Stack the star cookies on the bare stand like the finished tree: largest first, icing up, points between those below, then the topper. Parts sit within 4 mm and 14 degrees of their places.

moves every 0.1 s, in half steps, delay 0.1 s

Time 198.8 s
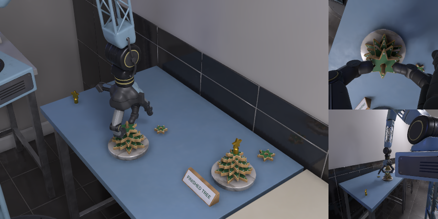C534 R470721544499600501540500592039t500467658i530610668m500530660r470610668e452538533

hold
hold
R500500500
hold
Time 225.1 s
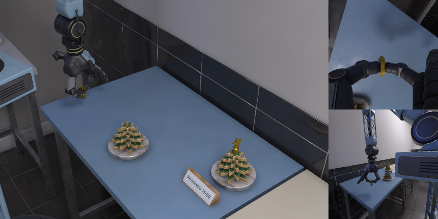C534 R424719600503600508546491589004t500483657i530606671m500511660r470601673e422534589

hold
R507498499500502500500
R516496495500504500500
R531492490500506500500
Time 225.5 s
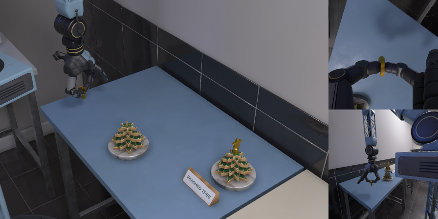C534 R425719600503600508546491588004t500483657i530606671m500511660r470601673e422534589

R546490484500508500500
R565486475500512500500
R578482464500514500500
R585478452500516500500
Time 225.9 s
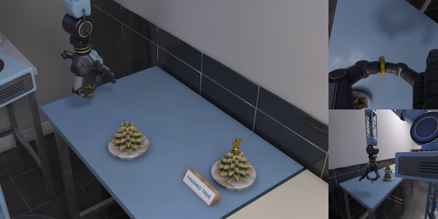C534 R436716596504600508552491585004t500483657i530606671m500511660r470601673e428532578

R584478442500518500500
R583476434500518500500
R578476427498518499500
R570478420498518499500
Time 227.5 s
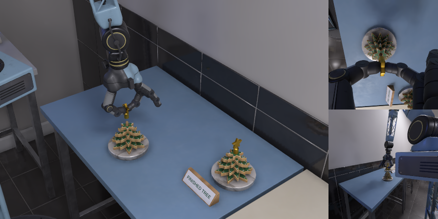C534 R471701544507600505580491559004t500483657i530606671m500511660r470601673e432522530

hold
hold
R500510500
R500518500
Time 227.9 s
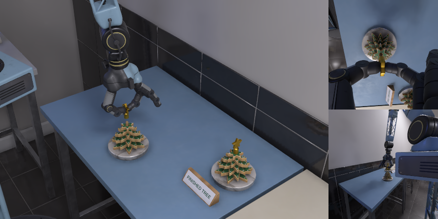C534 R471701544507600505580491559004t500483657i530606671m500511660r470601673e432522530

R500522500
R500520500
R500520500
R500520500
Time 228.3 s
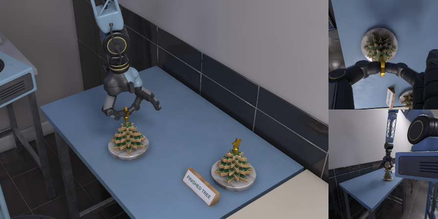C534 R470706544507600505580491559004t500483657i530606671m500511660r470601673e437526531

R500516500
R500510500
hold
hold
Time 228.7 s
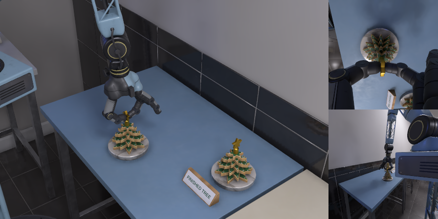C534 R471709544507600505580491559004t500483657i530606671m500511660r470601673e439527532

hold
Rt500502500i500504497m500496498r500499501
R500498500t500501500i500501499m500499499r500499500
Rt500499500i500501500m500501500r500500499
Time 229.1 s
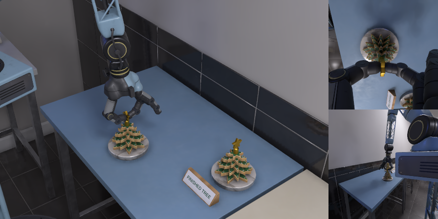C534 R471709544507600505580491559004t500483658i530605672m500511660r470601673e439527532

R500498500r500501500
R500494500t500499500m500501500r500501500
R500488500t500499500i500501499
R500478500t500496500m500503500r500501499
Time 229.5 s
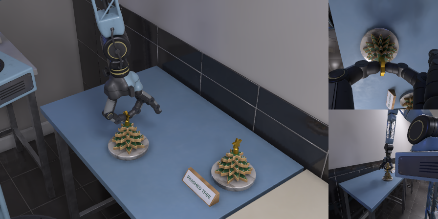C534 R471708544507600505580491559007t500482658i530606672m500512660r470602673e439527532

R499468502t500493500i500507496m500508500r500509495
R499454502t500490501i500513491m500511500r500515491
R497446501t500489502i500514490m500512500r500517489
R495444504t500488501i500511491m500512500r500513490
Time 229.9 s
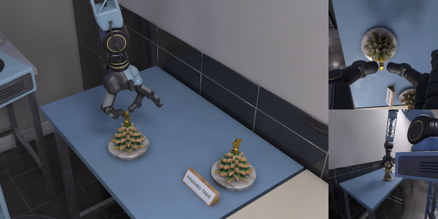C534 R471700544507600505580491559023t500475658i530615665m500521660r470612667e429520530

R490448513t500488502m500512500r500508493
R485454522t500488507i500505496m500512505r500505496
R480460528t500489511m500510509r500503497
R476466535t500488515i500504496m500507512
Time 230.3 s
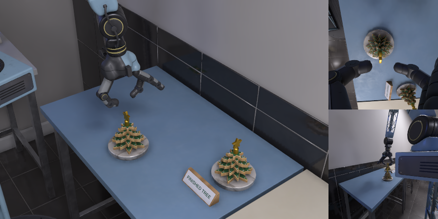C534 R469691547507600505580491559048t500463661i530621661m500534662r470623658e420516530

R475470536t500488511m500507511r500501499
R481478529t500491506m500509508
R487486518t500494502m500508505
R493496508t500498500
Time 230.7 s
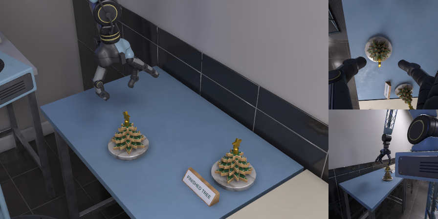C534 R464684554507600505580491559077t500447676i530624657m500547677r470625657e410511534

Rt500501499
hold
hold
hold
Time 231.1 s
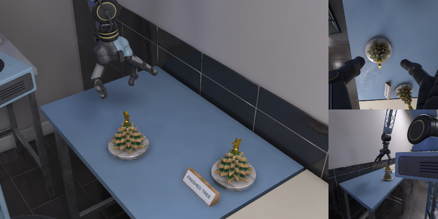C534 R463684554507600505580491559081t500446676i530624657m500551678r470625657e410511534

hold
hold
hold
hold
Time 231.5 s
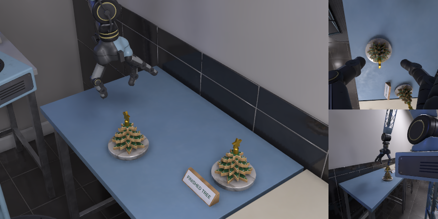C534 R463684554507600505580491559080t500447676i530624657m500551678r470625657e410511534

hold
hold
hold
hold
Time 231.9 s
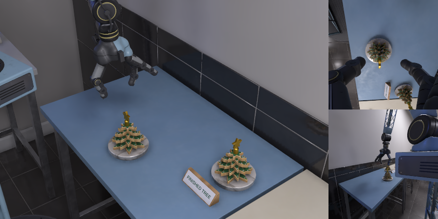C534 R463684554507600505580491559080t500447676i530624657m500551678r470625657e410511534

done
